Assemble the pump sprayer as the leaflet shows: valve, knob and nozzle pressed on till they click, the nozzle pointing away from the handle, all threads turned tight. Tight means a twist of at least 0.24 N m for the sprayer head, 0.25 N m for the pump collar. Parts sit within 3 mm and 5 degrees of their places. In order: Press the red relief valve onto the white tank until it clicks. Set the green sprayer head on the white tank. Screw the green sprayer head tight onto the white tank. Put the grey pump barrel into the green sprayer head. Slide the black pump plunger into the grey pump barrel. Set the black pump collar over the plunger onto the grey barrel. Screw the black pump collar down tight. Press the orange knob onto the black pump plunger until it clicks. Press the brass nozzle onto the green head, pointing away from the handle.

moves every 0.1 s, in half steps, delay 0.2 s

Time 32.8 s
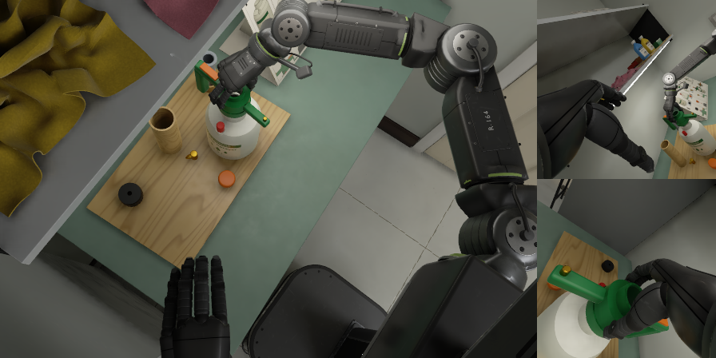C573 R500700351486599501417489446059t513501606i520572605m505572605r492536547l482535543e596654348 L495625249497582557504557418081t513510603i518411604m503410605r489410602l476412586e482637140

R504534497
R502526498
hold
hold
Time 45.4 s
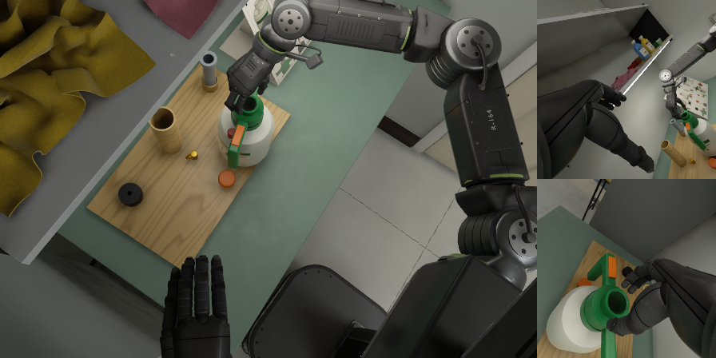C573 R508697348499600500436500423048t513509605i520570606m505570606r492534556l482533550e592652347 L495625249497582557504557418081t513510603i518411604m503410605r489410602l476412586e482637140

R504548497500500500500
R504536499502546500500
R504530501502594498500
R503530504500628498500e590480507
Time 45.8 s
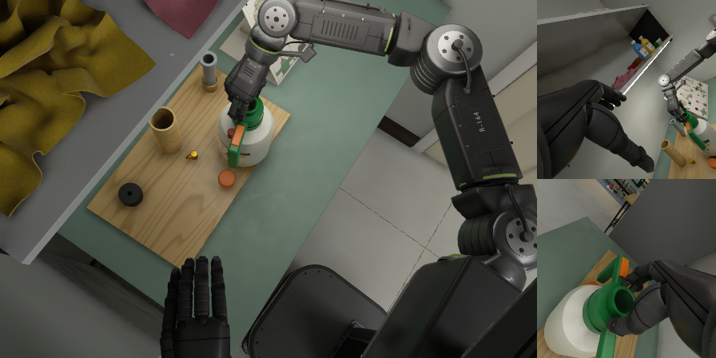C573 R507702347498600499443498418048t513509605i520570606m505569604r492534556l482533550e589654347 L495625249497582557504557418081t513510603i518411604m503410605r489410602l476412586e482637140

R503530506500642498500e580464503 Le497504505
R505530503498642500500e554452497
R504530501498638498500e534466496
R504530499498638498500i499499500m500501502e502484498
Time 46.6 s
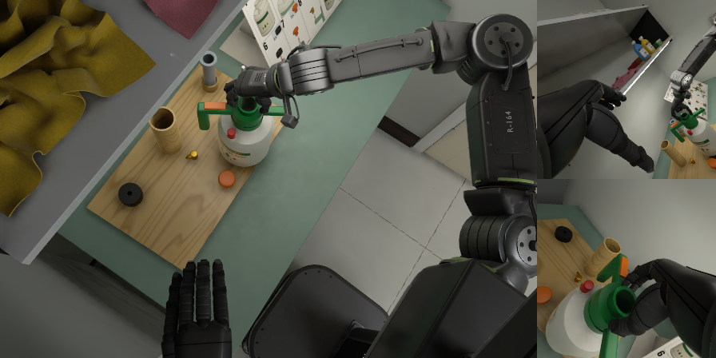C573 R508702347499600501414499551049t511510604i520571605m505571604r492534556l482533550e602645347 L496625248497582557504557418081t513510603i518411604m503410605r489410602l476412586e481637140

R501484504500600500500t503500500e420454481
R501464504500536498500m500500504e474462488
R502462502500460498500t503500500i500499500e535482500
R506468499500398498500t500500501m501500500e579500509
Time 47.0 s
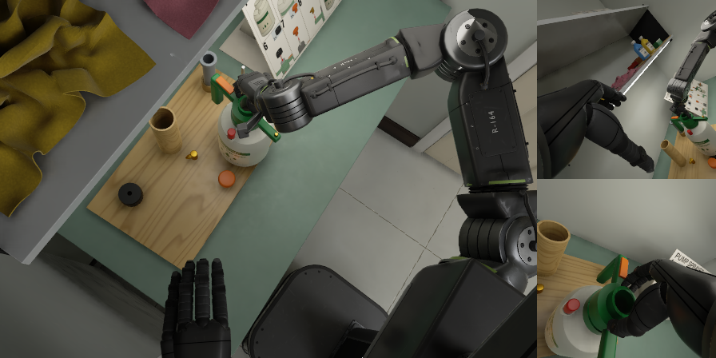C573 R507701347499600502459498591048t514509604i520569606m505570607r492534556l482533550e590640345 L495626249498582557504557418081t513510603i518411604m503410605r489410602l476412586e481637140

R510482496498362500500t499500500i500501499m500499498e593514511
R508492497498348500500t498500500e581524509
R502496502499348504500i500501500
R499496504499352504500
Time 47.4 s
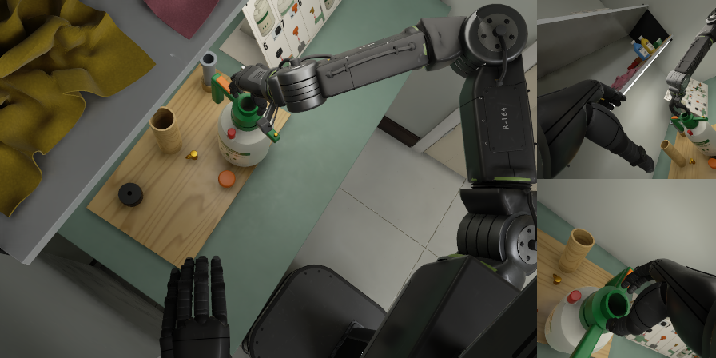C573 R508698347502600500414501551048t513509604i520569605m505569606r492534556l482533550e602640346 L496625249497582557504557418081t513510603i518411604m503410605r489410602l476412586e481637140

R497496505499354506500
R498494502499352506500
R500494498497346505500e423542503
R499496496495346505500e394532495
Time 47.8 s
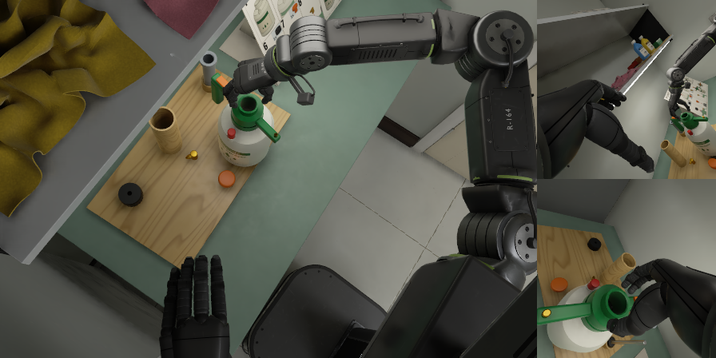C573 R508698348502600501401502485048t513509604i520570605m505569606r492534556l482533550e604644347 L495625249497582557504557418081t513510603i518411604m503410605r489410602l476412586e481637140

R499510494495382505500
R499528494495428505500
R499542496
R502548498500494500500
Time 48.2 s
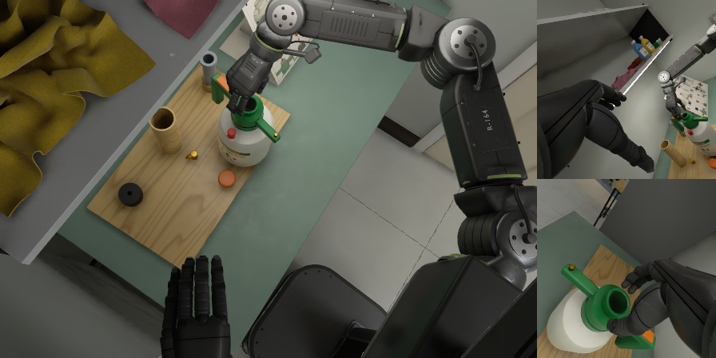C573 R508698348500600500438500421048t513509604i520570606m505569606r492534556l482533550e592650347 L495625249497582557504557418081t513510603i518411604m503410605r489410602l476412586e481637140

R504538499500542498500
R504530501502590498500m500501501
R505528503502626498500e588480508
R505528503500640498500m500502502e582464503
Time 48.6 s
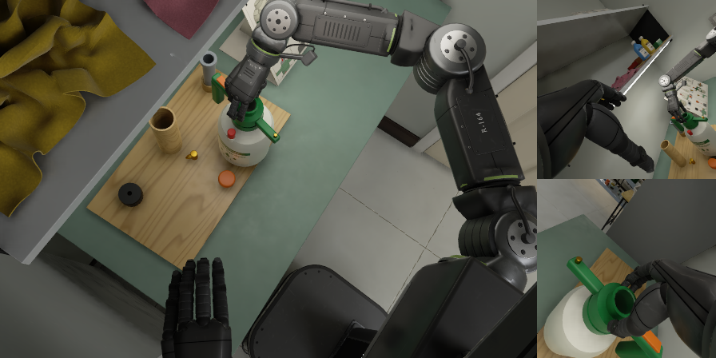C573 R507702347498600499437498422048t511508604i520569605m505569604r492534556l482533550e590653347 L496625248497582557504557418081t513510603i518411604m503410605r489410602l476412586e481637140

R505528503498640500500t502502500e560456498
R504528501498636500500t502502501m500502503
R504528499498634500500e506478497
R502528500498640500500t502501501
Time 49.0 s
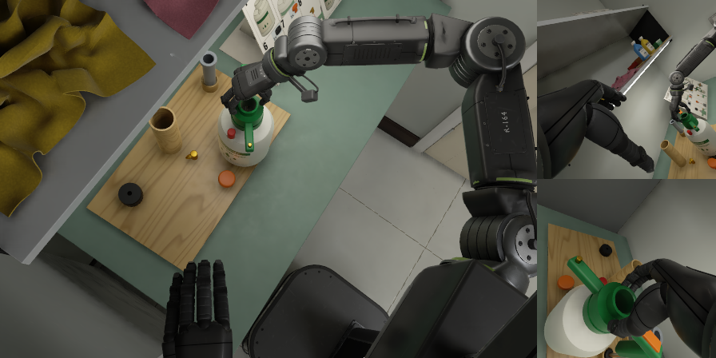C573 R508702347499600501401499485048t512509604i520570605m505569603r492534556l482533550e602648348 L496625248497582557504557418081t513510603i518411604m503410605r489410602l476412586e481637140

R500528502498650500500m500502503
R500528502498658500500t504500500i500499500m500501504e410492493
R500520502500652502500e385464481
R500492502500610500500e408434473
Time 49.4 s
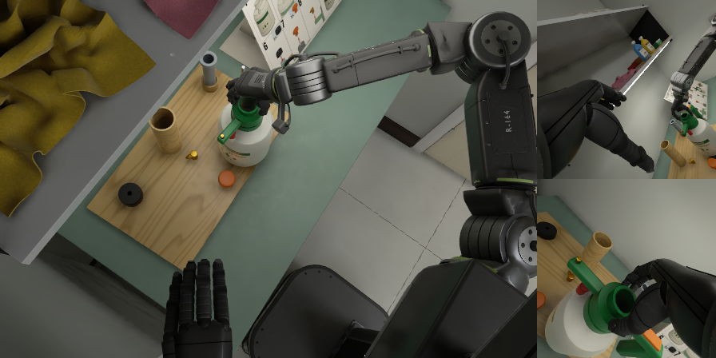C573 R508702347499600501417499556048t511509605i520570605m505570604r492534556l482533550e602644347 L496625248497582557504557418081t513510603i518411604m503410605r489410602l476412586e481637140

R500466502500564500500t504501500i500499500m500502504e444422471
R500462502e474440478
R502466502t499500500
Rm500499498
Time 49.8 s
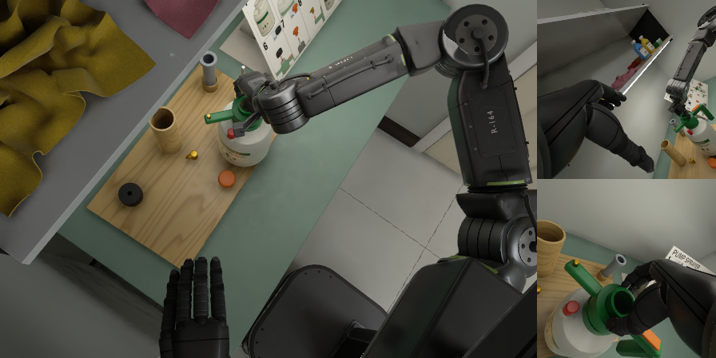C573 R507701347499600502461498592048t515509604i520569605m505571607r492534556l482533550e589636344 L495626249498582557504557418081t513510603i518411604m503410605r489410602l476412586e481637140

hold
Rm500499498
hold
hold
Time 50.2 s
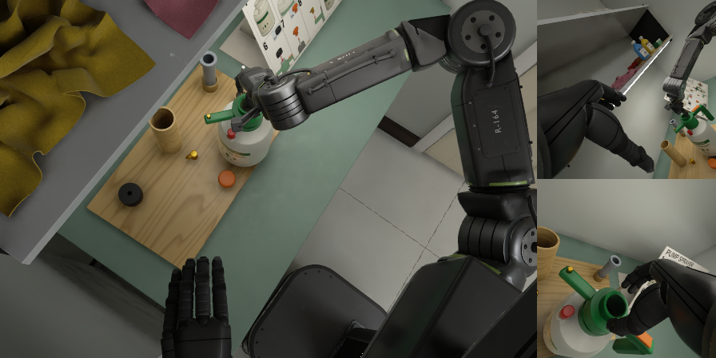C573 R508697347499600501463498593048t513509604i520569605m505570606r492534556l482533550e588632342 L495625249497582557504557418081t513510603i518411604m503410605r489410602l476412586e481637140

R502500500500492500500
R504498499500454500500
R504498499500410498500e572518516
R506500499500374498500
